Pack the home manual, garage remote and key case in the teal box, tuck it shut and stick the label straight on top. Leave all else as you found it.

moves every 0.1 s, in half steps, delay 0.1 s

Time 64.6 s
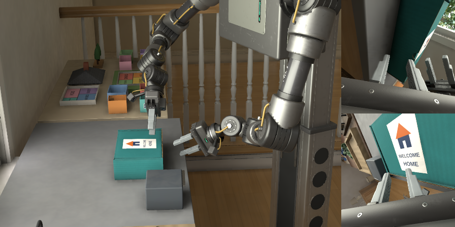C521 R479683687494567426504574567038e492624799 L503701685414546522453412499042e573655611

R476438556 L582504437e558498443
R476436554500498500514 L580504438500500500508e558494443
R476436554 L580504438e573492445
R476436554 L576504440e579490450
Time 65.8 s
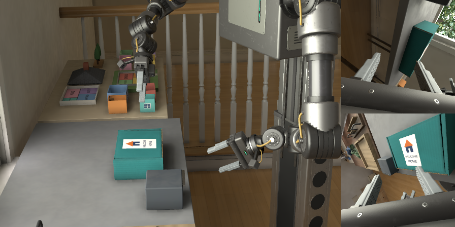C521 R470660707495567426504574567070e489597817 L531702663414546522453412499070e598652590

hold
hold
hold
hold
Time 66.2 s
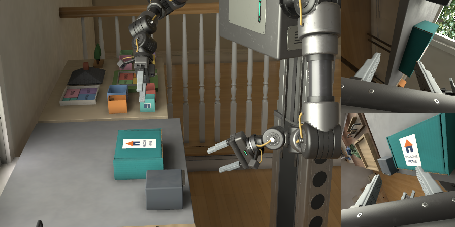C521 R470660707495567426504574567070e489597817 L531702663414546522453412499070e598652590

hold
hold
hold
hold
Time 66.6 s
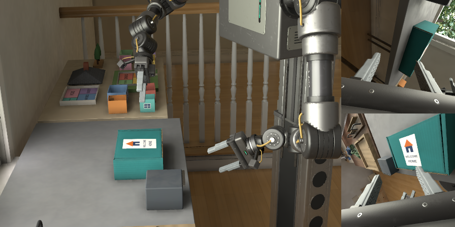C521 R470660707495567426504574567070e489597817 L531702663414546522453412499070e598652590

done
